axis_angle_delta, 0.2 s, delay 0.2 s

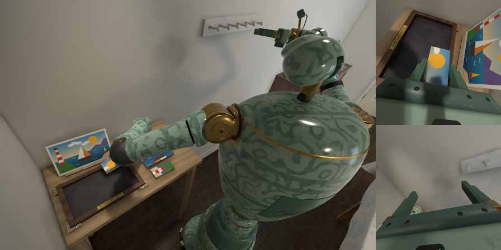R 441 -1 627, 54 84 -7, 82 -55 -16, 110. L 204 620 72, -46 61 -64, 80 60 0, 54. Camera -378 422 827, 73 -16 -66, -11 -99 11

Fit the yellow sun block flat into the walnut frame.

left position: -0.1 0.3 -0.7; rotation: 0.40 0.17 -0.90 3.9; gripper: 4.4
